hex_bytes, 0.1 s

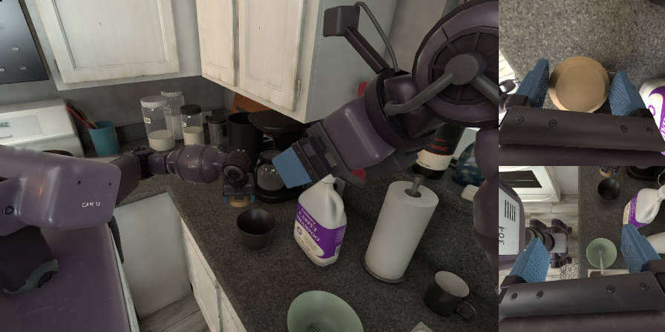R 84 142 275, -39 68 62, 77 -13 62, 94. L -32 555 721, 1 95 32, 100 -3 6, 78. Camera 700, 0 51 86, 100 -1 0

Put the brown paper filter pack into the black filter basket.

80080080080080080000072F8947C28357B5757329
